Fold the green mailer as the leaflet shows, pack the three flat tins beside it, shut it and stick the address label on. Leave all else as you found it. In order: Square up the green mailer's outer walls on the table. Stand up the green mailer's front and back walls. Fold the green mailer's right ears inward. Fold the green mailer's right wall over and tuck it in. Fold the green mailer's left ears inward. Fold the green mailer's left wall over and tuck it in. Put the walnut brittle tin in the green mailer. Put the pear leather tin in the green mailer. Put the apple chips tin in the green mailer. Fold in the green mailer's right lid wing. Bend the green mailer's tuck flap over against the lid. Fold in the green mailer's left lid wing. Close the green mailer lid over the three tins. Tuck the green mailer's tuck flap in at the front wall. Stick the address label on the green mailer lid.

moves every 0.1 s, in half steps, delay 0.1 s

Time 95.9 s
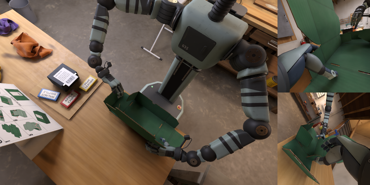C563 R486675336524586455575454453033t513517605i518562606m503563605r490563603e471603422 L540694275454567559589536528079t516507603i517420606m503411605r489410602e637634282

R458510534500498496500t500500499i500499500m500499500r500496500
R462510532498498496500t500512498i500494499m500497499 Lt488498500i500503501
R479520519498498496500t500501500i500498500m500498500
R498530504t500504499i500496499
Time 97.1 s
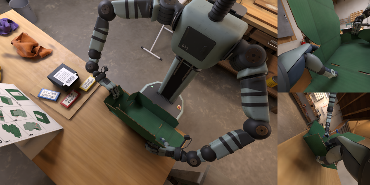C563 R484692338528585454574451454027t513520604i518559605m503559605r490559603e471615416 L540693275454567559589536528078t516506603i517420606m503411605r489410602e637634282

R510518495
hold
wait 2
Rr500499500
R500500500500500498500t500503500i500497500m500497500r500495500
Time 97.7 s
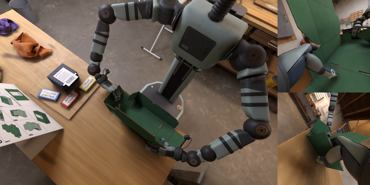C563 R486694337528585454574451454027t513520604i518559605m503559605r490559603e472617415 L540693275454567559589536528078t516506603i517420606m503411605r489410602e637634282

R500502500498498496500t500504500i500496500m500495500r500494500 Li501500500
R500504500i500496500r500494500
R498504500498498498500t500503500i500496500m500495500r500494499
Rt500503500i500496500m500495500r500494500
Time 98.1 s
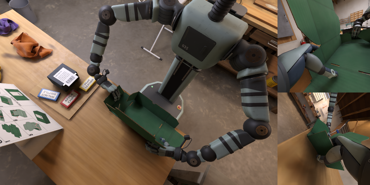C563 R485695337530583454574449456018t513524604i518555605m503554605r490552602e472619414 L540693275454567559589536528079t516506604i517420606m503411605r489410602e637634282

Ri500496500m500495500r500494500
Rt500503500i500496500m500495500r500495500 Li501501501
Rt500503500i500496500m500495500r500494500
Rt500503500i500495500m500495500r500495500
